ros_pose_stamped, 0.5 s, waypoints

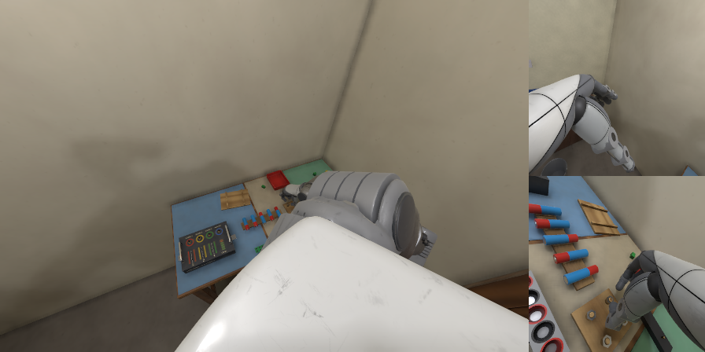R 268 -582 37, 0 1 -100, 99 -10 0, 13, tips 16 30 122, 18 71 123, 7 47 81, -11 43 72. L 279 417 757, 50 -55 -67, -80 -60 -11, 104, tips 9 10 133, 25 -112 135, 7 -113 135, -11 -113 131. Base. Head -58 47. Camera 93 -66 823, 36 -57 -74, -84 -54 0
right_pose: {position: {x: 0.2680, y: -0.5817, z: 0.0371}, orientation: {x: -0.742, y: -0.670, z: -0.002, w: 0.003}}
right_gripper: {position: 0.0128}
right_thumb: {thumb_x: 0.0163, thumb_y: 0.0300, thumb_z: 0.1223}
right_index: {index_x: 0.0182, index_y: 0.0711, index_z: 0.1233}
right_middle: {middle_x: 0.0066, middle_y: 0.0469, middle_z: 0.0805}
right_ring: {ring_x: -0.0109, ring_y: 0.0432, ring_z: 0.0717}
left_pose: {position: {x: 0.2791, y: 0.4174, z: 0.7567}, orientation: {x: 0.807, y: -0.429, z: 0.383, w: 0.136}}
left_gripper: {position: 0.1037}
left_thumb: {thumb_x: 0.0088, thumb_y: 0.0099, thumb_z: 0.1331}
left_index: {index_x: 0.0249, index_y: -0.1125, index_z: 0.1348}
left_middle: {middle_x: 0.0065, middle_y: -0.1125, middle_z: 0.1353}
left_ring: {ring_x: -0.0113, ring_y: -0.1131, ring_z: 0.1313}
base: {forward: 0.0000, left: 0.0000, turn_left: 0.000}
head: {pan: -1.004, tilt: 0.828}

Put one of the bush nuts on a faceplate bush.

right_pose: {position: {x: 0.2686, y: -0.5825, z: 0.0134}, orientation: {x: -0.733, y: -0.680, z: -0.001, w: -0.001}}
right_gripper: {position: 0.0117}
right_thumb: {thumb_x: 0.0165, thumb_y: 0.0295, thumb_z: 0.1226}
right_index: {index_x: 0.0173, index_y: 0.0716, index_z: 0.1236}
right_middle: {middle_x: 0.0065, middle_y: 0.0472, middle_z: 0.0802}
right_ring: {ring_x: -0.0103, ring_y: 0.0435, ring_z: 0.0714}
left_pose: {position: {x: 0.2796, y: 0.4170, z: 0.7567}, orientation: {x: 0.807, y: -0.429, z: 0.383, w: 0.136}}
base: {forward: -0.0001, left: 0.0002, turn_left: 0.001}
